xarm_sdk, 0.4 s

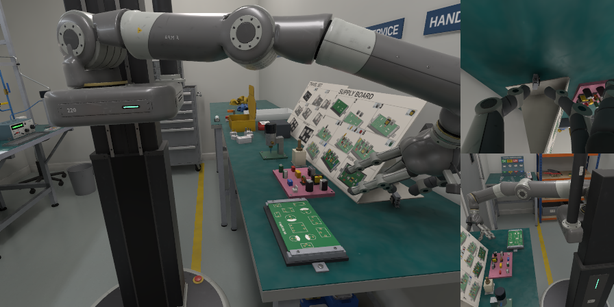R 234 718 866, -53 7 -85, -25 -97 8, 27, tips 0 -26 176, 30 124 157, 0 24 178, -30 124 157. Base. Camera 767 258 1159, -95 8 -31, 10 99 -4
arm.set_servo_cartesian([233.8, 718.3, 865.7, 174.8, 31.8, -17.1])
arm.set_gripper_position(152)
arm.move_thumb(0.0, -26.3, 176.0)
arm.move_index(30.3, 124.4, 157.2)
arm.move_middle(0.0, 24.3, 178.4)
arm.move_ring(-30.3, 124.2, 156.9)
base.move(0.0, 0.0, 0.0)

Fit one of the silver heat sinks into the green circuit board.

arm.set_servo_cartesian([232.5, 718.6, 862.9, 175.1, 32.0, -17.0])
arm.set_gripper_position(154)
arm.move_thumb(0.0, -26.9, 176.1)
arm.move_index(30.3, 124.8, 157.4)
arm.move_middle(0.0, 24.4, 178.4)
arm.move_ring(-30.3, 124.4, 156.7)
